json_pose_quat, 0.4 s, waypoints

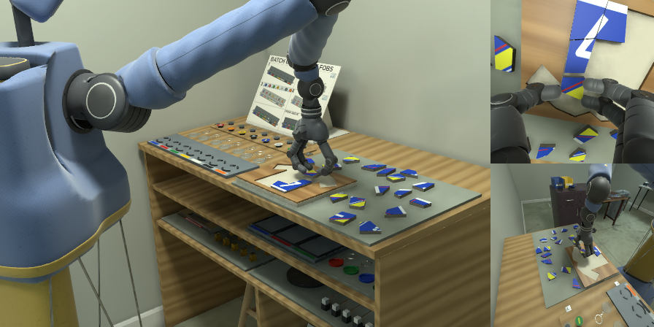R 544 -569 911, 0 0 -100, 35 94 0, 30, tips 0 -28 158, 15 25 160, -15 25 160. Base. Camera -1139 -1144 1579, 85 40 -33, 41 -91 -7
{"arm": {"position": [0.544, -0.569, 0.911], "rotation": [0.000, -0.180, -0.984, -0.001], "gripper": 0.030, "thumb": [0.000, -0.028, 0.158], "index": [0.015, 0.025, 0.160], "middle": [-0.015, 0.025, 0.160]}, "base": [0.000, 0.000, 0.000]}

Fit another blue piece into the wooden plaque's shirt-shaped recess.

{"arm": {"position": [0.544, -0.569, 0.909], "rotation": [0.000, -0.179, -0.984, -0.003], "gripper": 0.016, "thumb": [0.000, -0.025, 0.157], "index": [0.015, 0.022, 0.159], "middle": [-0.015, 0.022, 0.159]}}
